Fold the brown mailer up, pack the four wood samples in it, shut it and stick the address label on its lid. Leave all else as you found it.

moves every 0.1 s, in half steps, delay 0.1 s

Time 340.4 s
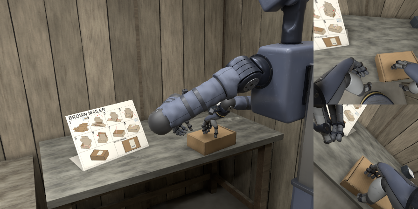C518 R568654595500600500441500581061t515510624i522586626m504585626r487585622l472587609e661612596 L535640578563577509561458433025t515473624i521433625m504433625r487431622l473429609e501590477

R500498500i499498500 Lt500501500m500499500
hold
hold
hold
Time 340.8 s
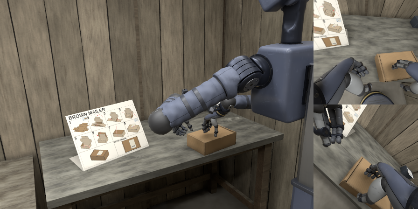C518 R568654595500600500441500581060t515510624i521584626m504585626r487585622l472587609e661612596 L535641578563577509561458433028t515474624i521432625m504431625r487431622l473429609e501590478

Rm500500499
R500498500
hold
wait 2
B503500500
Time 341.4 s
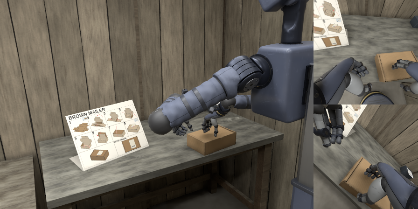C518 R568653595500600500441500581060t515510624i521584626m504585625r487585622l472587609e661612596 L535640578563577509561458433028t515474624i521432625m504431625r487431622l473429609e501590478

B511500499
R500502500 B522500498
B534500497
B544500496
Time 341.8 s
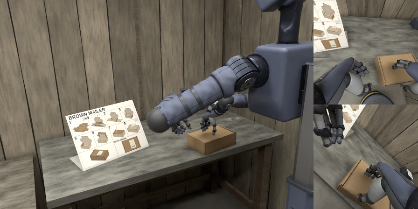C518 R564653603500600500442499581060t515510624i521584626m504585625r487585622l472587609e657612604 L531640586563577509560458432028t515474624i521432625m504431625r487431622l473429609e496590486

B552500495
B558500494
B562500494
B564499493
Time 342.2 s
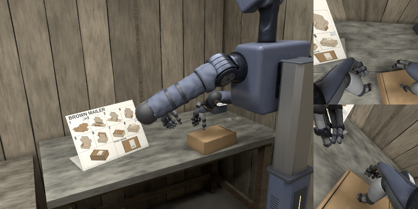C518 R553653626500600500443500582060t515510624i521584626m504585625r487585622l472587609e646612626 L520640610564577508559458431028t515474624i521432625m504431625r487431622l473429609e483590510

B563499493
B560500496
L502498499 B554500497
B547500495
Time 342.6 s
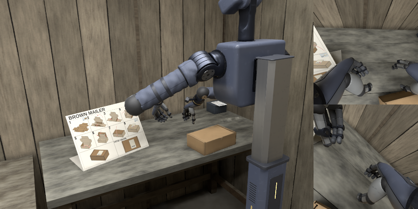C518 R542654652500600500444500583060t515510624i521584626m504585625r487585622l472587609e635612649 L508641636564577506558458430028t515474624i521432625m504431625r487431622l473429609e470590536

B538500496
B527500497
B515500498
hold
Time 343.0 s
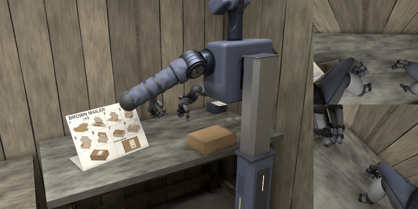C518 R537654664500600499445501584060t515510624i521584626m504585625r487585622l472587609e630612659 L503641648564577505557457430028t515474624i521432625m504431625r487431622l473429609e464590549

hold
hold
hold
hold
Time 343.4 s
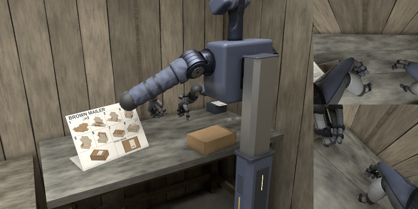C518 R537653662500600500445500584060t515510624i521584626m504585625r487585622l472587609e630612659 L504640647564577506557458430028t515474624i521432625m504431625r487431622l473429609e464590549

hold
hold
hold
hold
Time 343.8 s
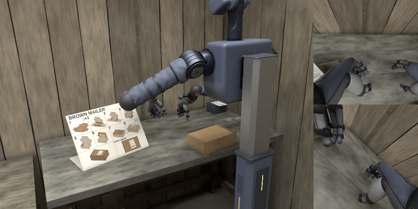C518 R537654663500600500445500584060t515510624i521584626m504585625r487585622l472587609e630612659 L504640647564577506557458430028t515474624i521432625m504431625r487431622l473429609e464590549

R495500504499500503500
R490498511499500507500
R484496518499500512500e505510491
R477492526499500516500e508516483
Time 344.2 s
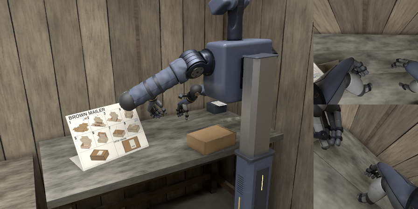C518 R535653665495600499445498584060t515510624i521584626m504585625r487585622l472587609e631613659 L503641647564577506557458430028t515474624i521432625m504431625r487431622l473429609e465590549

R472490535499500521500e509516481
R472486548501500526500e512518479
R475486560503500530500e518522476
R484486574504502531500e520524471
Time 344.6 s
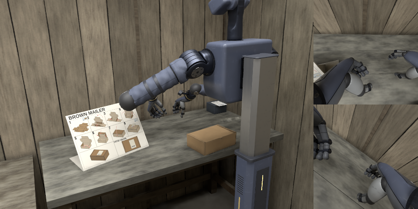C518 R528650676477597499446488583060t515510624i521584626m504585625r487585622l472587609e633617654 L503640647564577506557458430028t515474624i521432625m504431625r487431622l473429609e465590549

R494486587507504534500e522524467
R508486598513506533500e523524465
R529490608518510534500e525526459
R550496611522512532500e528526456
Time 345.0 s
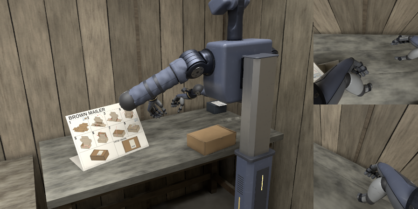C518 R528647697453588508455468584060t515510624i521584626m504585625r487585622l472587609e638622647 L503640647564577506557458430028t515474624i521432625m504431625r487431622l473429609e465590549

R574504611526514528500e529526453
R596510610530516521500e530524451
R616516601533516518500e529522449
R634520588535518513500e529520449
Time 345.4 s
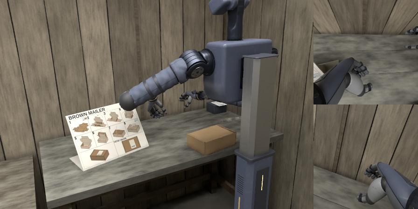C518 R548648722441574531472444578060t515510624i521584626m504585625r487585622l472587609e645626637 L503640647564577506557458430028t515474624i521432625m504431625r487431622l473429609e465590549

R647526573535520508500e528518447
R652530555534518502500
R654530536532518498500
R653528521531518496500
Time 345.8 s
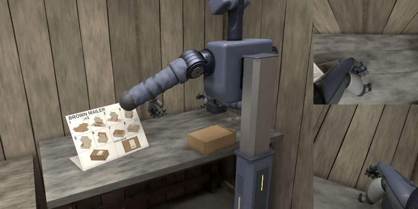C518 R581653736445561557483425564060t515510624i521584626m504585625r487585622l472587609e652629627 L504640647564577506557458430028t515474624i521432625m504431625r487431622l473429609e465590549

R645526507530516493500
R633524497526514490500
R618520489522512490500
R601516486520510491500
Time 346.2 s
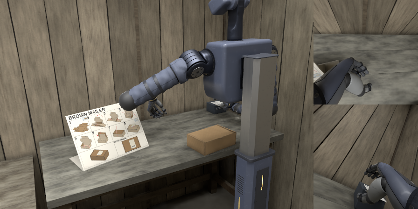C518 R612658737456551573484415550060t515510624i521584626m504585625r487585622l472587609e658630618 L504640647564577506557458430028t515474624i521432625m504431625r487431622l473429609e465590549

R584512485516508492500
R566510485512508492500
R545506488508506494500
R523504492
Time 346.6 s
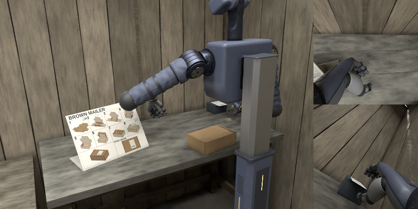C518 R627660734462546581481411542060t515510624i521584626m504585625r487585622l472587609e661630614 L504640647564577506557458430028t515474624i521432625m504431625r487431622l473429609e465590549

R508500498502500499500
hold
hold
hold
R496502506t500504500i500498499m500496500r500496500l500496500 L507498510504514505500t500504500i500496500m500496500r500496500l500496500
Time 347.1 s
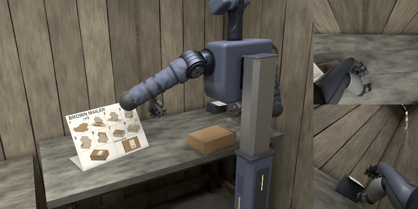C518 R628660734463545581481411541060t515510624i521584626m504585625r487585622l472587609e661630614 L504640647564577506557458430028t515474624i521432625m504431625r487431622l473429609e465590549

R493504512t500512500i500490499m500488500r500488500l500489500 L515496522511528508500t500505500i500495500m500495500l500495500
R492506517i500489500r500488500l500489500 L517494527512534512500
R492506517t500511500i500488500m500488500r500488500l500490500 L516494525512534512500
R492506517r500496500 L518494525511534510500
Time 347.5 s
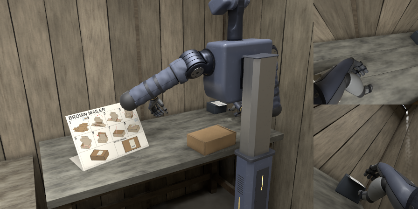C518 R627661736463545581481411541039t515520625i521574625m504574625r487573622l472576610e659630618 L506640651559581499544467416037t515479624i521427625m504427625r487427622l473424609e465591554

R493506514t500507498i500496499m500498499r500496500l500495500 L515494524511532510500
R493504514t500501500i500497500m500498500r500496500l500498500 L515494524511532510500
R492504517t500502499m500499500l500497500 L515496524512532512500
R492504517500502500500t501513497i500493499m500496500 L518498525512534512500
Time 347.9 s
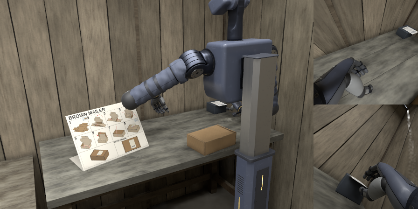C518 R625662740463545581481411541027t515526624i521568625m504568625r487567622l472570610e657630622 L510639657551586492523477405038t515479624i521427625m504427625r487427622l473424609e466592561

R494506516t500501500i500499500m500501500 L518500525511534510500
R494506516t500509498i500494499m500497500 L517500523511532510500
R492504517t499495502i500502501m500499501 L517502523512532512500
R489502523t500504500i500497500m500498500 L517502523512532512500
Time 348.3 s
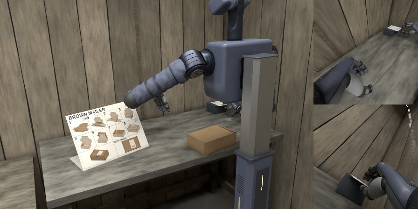C518 R624664744463545581481411541015t516534622i521562625m504566625r487566622l472568610e654629627 L513639662540591488499487401038t515479624i521427625m504427625r487427622l473424609e468593568

R487502528t499494502i500503501 L517504523511532510500
R486500531 L517508523511534510500
R486500531t500501501i500497500m500496500r500495500l500495500 L515508524511534510500
R491500519t500505500i500494500r500494500l500494500 L517508523511532510500
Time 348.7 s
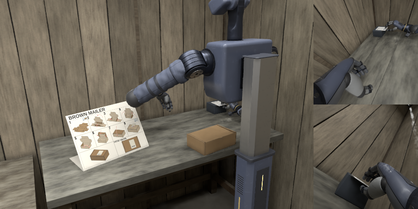C518 R621664750463545581481411541020t515529624i521565626m504565625r487566622l472568610e651627635 L516640667529595487474495404038t515479624i521427625m504427625r487427622l473424609e471594575

Rm500496501r500494500l500494499 L517508523512532512500
Rt500505500i500495500m500496500r500494500l500494500 L518508520512532512500
Rt500504500i500494500m500495500r500494500l500494500 L518508520511532510500
Rt500504500i500494500m500495500r500494500l500495500 L516508521511534510500
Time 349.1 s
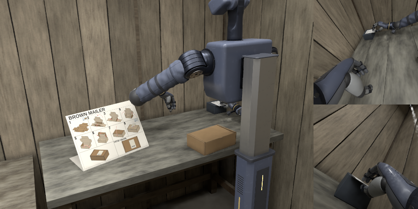C518 R620664751463545581481411541007t515536624i521557626m504559625r487557622l472560609e650627635 L520642672518598490451500413038t515479624i521427625m504427625r487427622l473424609e474595583

R500500500t500505500i500494500m500495500r500495500l500494500 L516510521511534510500
Rt500505500i500498500m500495500 L517510523512532512500
Rt500505498i500495498m500499499r500495499l500494500 L517508523512532512500
Rt502517492i499489495m500496497 L516508521511534510500
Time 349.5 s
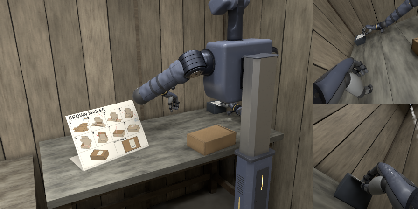C518 R620664751463545581481411541000t515538625i521553626m504554626r487552622l472553610e650627635 L523645678507600495430502428038t515479624i521427625m504427625r487427622l473424609e478595590

Rt504528486i499484493m500494496r501495498 L514510520511530510500e515494528
Rt504531484i499483492m500493497r501495498 L509506514507518506500
Rm500495498
Ri498483491
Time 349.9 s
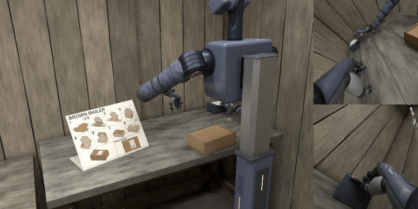C518 R620663752463545582481411541000t515541624i521551626m504552624r487550622l472549609e650626635 L525646681501600501418501442038t515479624i521427625m504427625r487427622l473424609e481594594

Rm501495497r501494497
Rt504529486
hold
R501502497
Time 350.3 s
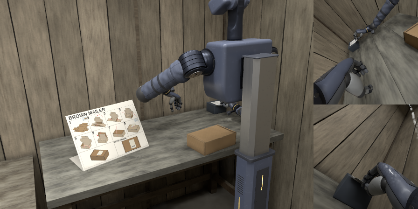C518 R620663752463545582481411540000t515541623i519552625m504552624r487551622l472549609e650626636 L525646681501600501418502442038t515479624i521427625m504427625r487427622l473424609e481594594

R504484494504500503500
R507464488510500507500
R509454482515500508500
R506450484517500508500t504526487i500480491m500493497r501498500
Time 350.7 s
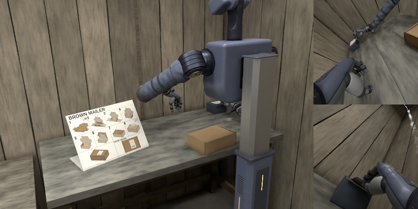C518 R621658750462540584484408536000t515544623i519553626m504553624r488546620l472549609e652628632 L525646681501600501418502442038t515479624i521427625m504427625r487427622l473424609e481594594

R504450489514500507500e497508479
R503450492514500507500
R503450492511500506500t504524487r500499499
R503454492509500505500
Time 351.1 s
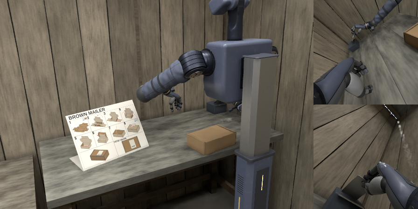C518 R622646748460528587488404526000t515544623i520553626m504554625r488545620l472549609e652629627 L525646681501600501418502442038t515479624i521427625m504427625r487427622l473424609e481594594

R504472494506500504500
R501490497
hold
hold
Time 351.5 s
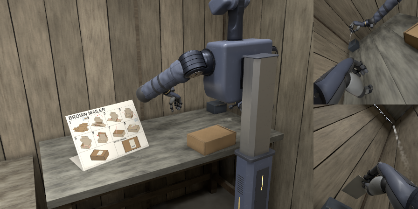C518 R622641747460524588490403522000t515544623i520553626m504554625r488544619l472549609e652630626 L526646681501600501418502442038t515479624i521427625m504427625r487427622l473424609e481594594

hold
Rt503524488m501491495 B494500501
B483500502
B471500503
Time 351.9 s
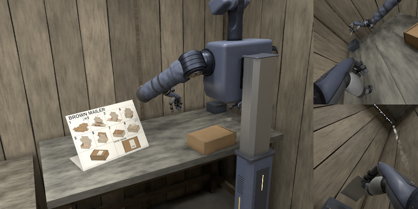C518 R622642746460525588490403523000t515544623i520553626m504553624r488544619l472549609e654630623 L526647680502600500418502442038t515479624i521427625m504427625r487427622l473424609e482594591

B460500505
B451500506
B445500507
B440499507
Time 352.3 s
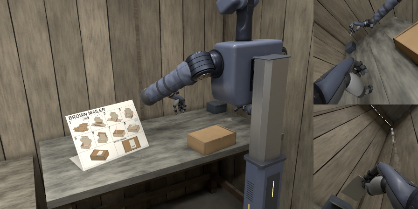C518 R629641729459524588490403522000t515544623i520552626m504553624r488544619l472549609e663630606 L533646662501600501419502441038t515479624i521427625m504427625r487427622l473424609e491594571

B437499508
B437500506
B440500505
B445500507
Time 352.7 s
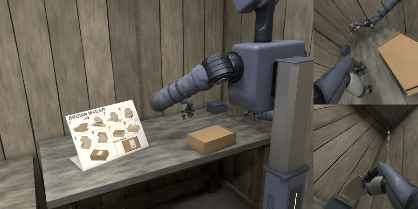C518 R639641705457524587489403522000t515544623i520552626m504553624r488544619l472549609e674630583 L544646636501600501420502439038t515479624i521427625m504427625r487427622l473424609e504594544

B451499507
B460500505
B471500502
Rt503523489i499480490 B482500501
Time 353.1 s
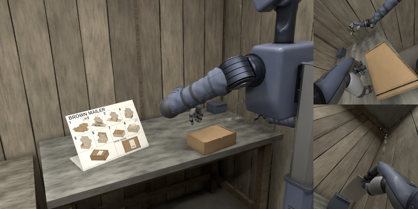C518 R645641687455524586489403522000t515544623i520552626m504553624r488544619l472549609e682630568 L552646616501600501422502438038t515479624i521427625m504427625r487427622l473424609e513594526

hold
hold
hold
hold
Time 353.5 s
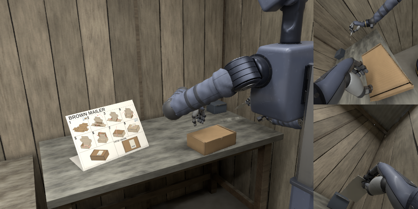C518 R646641685455524586489403522000t515543623i521552626m504553624r488544619l472549609e683630566 L553646614501600501422502438038t515479624i521427625m504427625r487427622l473424609e513594525

hold
hold
hold
hold
